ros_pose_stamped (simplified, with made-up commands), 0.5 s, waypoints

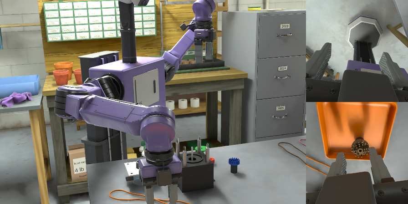R 520 -576 72, 1 0 -100, -72 -69 0, 46. L 325 152 322, 0 0 -100, 0 -100 0, 94. Base. Camera 920 -1253 550, -50 82 -26, 86 51 -4
right_pose: {position: {x: 0.5200, y: -0.5763, z: 0.0725}, orientation: {x: -0.920, y: 0.391, z: -0.004, w: 0.001}}
right_gripper: {position: 0.0457}
left_pose: {position: {x: 0.3246, y: 0.1517, z: 0.3216}, orientation: {x: -1.000, y: 0.000, z: 0.000, w: 0.000}}
left_gripper: {position: 0.0940}
base: {forward: 0.0000, left: 0.0000, turn_left: 0.000}

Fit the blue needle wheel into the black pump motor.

right_pose: {position: {x: 0.5434, y: -0.3933, z: 0.1574}, orientation: {x: -0.920, y: 0.391, z: 0.000, w: 0.000}}
right_gripper: {position: 0.0487}
left_pose: {position: {x: 0.3245, y: 0.1525, z: 0.3215}, orientation: {x: -1.000, y: 0.000, z: 0.000, w: 0.000}}
